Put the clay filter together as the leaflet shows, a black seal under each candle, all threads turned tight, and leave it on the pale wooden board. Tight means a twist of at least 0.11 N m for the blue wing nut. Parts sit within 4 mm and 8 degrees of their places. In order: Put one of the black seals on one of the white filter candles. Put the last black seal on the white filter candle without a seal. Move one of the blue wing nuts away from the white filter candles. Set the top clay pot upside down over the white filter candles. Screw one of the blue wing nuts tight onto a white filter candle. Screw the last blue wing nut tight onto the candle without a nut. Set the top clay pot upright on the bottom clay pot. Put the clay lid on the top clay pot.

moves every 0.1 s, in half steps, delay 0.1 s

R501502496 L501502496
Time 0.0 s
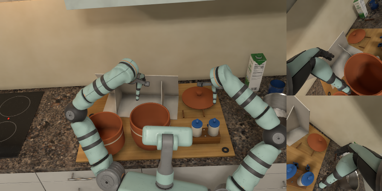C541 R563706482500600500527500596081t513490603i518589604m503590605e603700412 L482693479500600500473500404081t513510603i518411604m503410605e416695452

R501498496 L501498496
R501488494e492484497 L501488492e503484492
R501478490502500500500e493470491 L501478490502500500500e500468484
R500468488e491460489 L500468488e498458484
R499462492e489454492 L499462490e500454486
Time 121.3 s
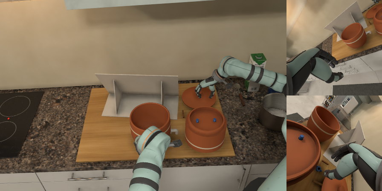C541 R555734508501600500401501514037t513515604i517564605m503564605e640707479 L486692394499600500548500412025t513479604i518441606m503442605e481661300

R467594534500472500500
R468594526502472500500
R469590520502474500500
R472576512502480500500
R479560507502484502500
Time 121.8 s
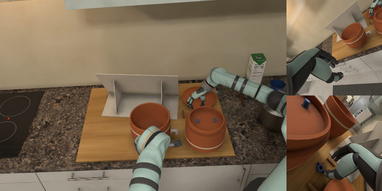C541 R548758515501600500401501489037t513515604i517564605m503564605e625718476 L486692394499600500548500412025t513479604i518441606m503442605e481661300

R485540504500490500500
R490524501500496500500
R492512501502498500500
R496506501
hold
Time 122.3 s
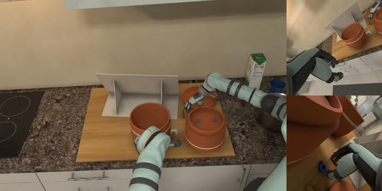C541 R546763515500600501401500484037t513515604i517564605m503564605e621720474 L486692394499600500548500412025t513479604i518441606m503442605e481661300

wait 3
R496502501
R493502505
R491504505
hold
hold
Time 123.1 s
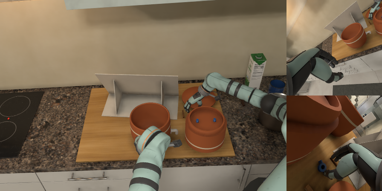C541 R546763516500600501401500484037t513515604i517564605m503564605e620719474 L486692394499600500548500412025t513479604i518441606m503442605e481661300

hold
R498510500
R500518498498500500500
R501526496
R501532496
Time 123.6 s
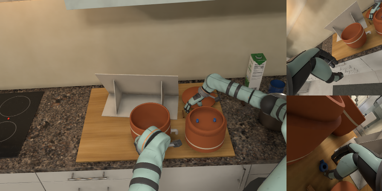C541 R546766515500600500401500484037t513515604i517564605m503564605e620721474 L486692394499600500548500412025t513479604i518441606m503442605e481661300

R500534498
R498528500
R496520501
R496514501
hold
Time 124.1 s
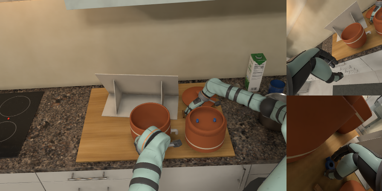C541 R547772515500600500401500484037t513515604i517564605m503564605e619723472 L486692394499600500548500412025t513479604i518441606m503442605e481661300

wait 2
Rt500505500i500495500m500495500
hold
Rt500505500m500495500
Rt500504500i500496500m500495500
Rt500504500i500496500m500495500
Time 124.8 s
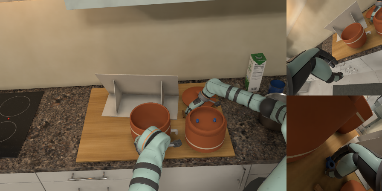C541 R547772515500600500401500484027t513519604i517559605m503559605e619723472 L486692394499600500548500412025t513479604i518441606m503442605e481661300

Rt500504500i500496500m500495500
Rt500504500i500495500m500495500
Rt500499500i500497500m501500500
Rt500506498i500497499m500498499
Rt501513496i500494498m500497498
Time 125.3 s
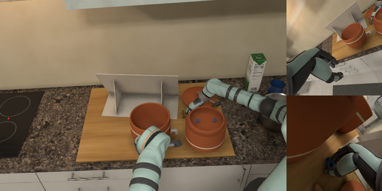C541 R547772515500600500401500484021t513521605i517555605m504555605e619723472 L486692394499600500548500412025t513479604i518441606m503442605e481661300

Rt501518495i500492497m500495498
Ri500491497
Rm500494498
R496498499i499490497
R496492499
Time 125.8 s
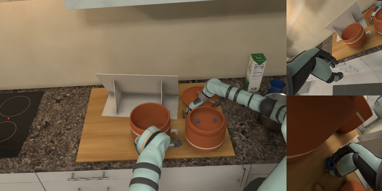C541 R547772515500600500401500484018t513524604i518554605m503555605e619723472 L486692394499600500548500412025t513479604i518441606m503442605e481661300

R498488502
R498484502
R496480501
R496480501
R496486501
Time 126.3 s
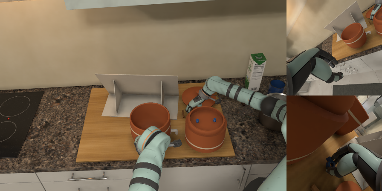C541 R547766515500600500401500484018t513523604i518554605m503555605e621721474 L486692394499600500548500412025t513479604i518441606m503442605e481661300

R496494499
hold
R498502502
hold
hold
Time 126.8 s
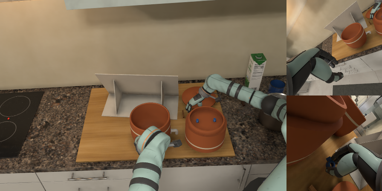C541 R547765515500600500401500484018t513523604i518554605m503555605e621720474 L486692394499600500548500412025t513479604i518441606m503442605e481661300

R497492504500498500500
R501474506500494500500
R505450509498488500500
R507428509498482500500
R506414501500476500500
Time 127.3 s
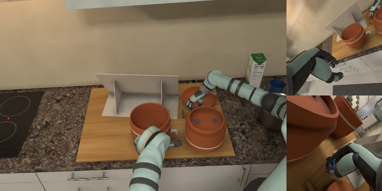C541 R549754516500600499403500475018t513523604i518554605m503555605e620715476 L486692394499600500548500412025t513479604i518441606m503442605e481661300

R507408493500472500500
R507410479498470500500
R511416465498468500500
R515430450498468500500
R521444436498466500500
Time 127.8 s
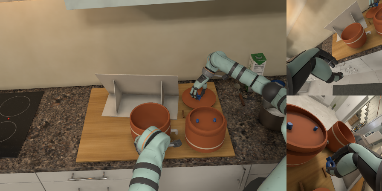C541 R552729509499600500414499448018t513523604i518554605m503555605e622705480 L486692394499600500548500412025t513479604i518441606m503442605e481661300

R526462425498466500500
R529480419496466499500
R530500415496464497500
R529514417496466497500
R525522431496472499500
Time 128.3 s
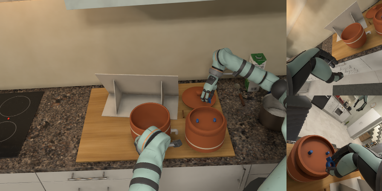C541 R562724487499600499435499424018t513523604i518554605m503555605e633706480 L486692394499600500547500412025t513479604i518441606m503442605e481661300

R517526446496476499500
R509524465496484497500
R503518480496492497500
hold
hold
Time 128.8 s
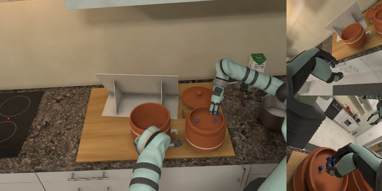C541 R565728478500600497446498416018t513523604i518554605m503555605e636709479 L486692394499600500548500412025t513479604i518441606m503442605e481661300

hold
R496510499
R496516499
R498524502498500502500
R498530502
